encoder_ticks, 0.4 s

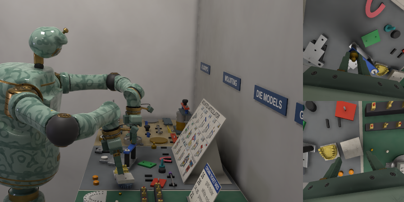R joints 91 59 -89 131 -138 100 34, 417 -220 932, 20 3 -98, 15 -99 0, 73. L joints 100 20 -93 96 -123 106 57, 475 49 954, 0 0 -100, 24 -97 0, 23. Torso joints 295. Base. Camera 441 -1477 1426, 7 98 -19, 100 -7 3
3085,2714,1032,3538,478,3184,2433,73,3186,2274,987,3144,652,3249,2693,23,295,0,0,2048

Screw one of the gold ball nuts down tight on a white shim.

3085,2716,1033,3537,479,3183,2432,73,3232,2266,926,3143,719,3182,2206,13,295,0,0,2048
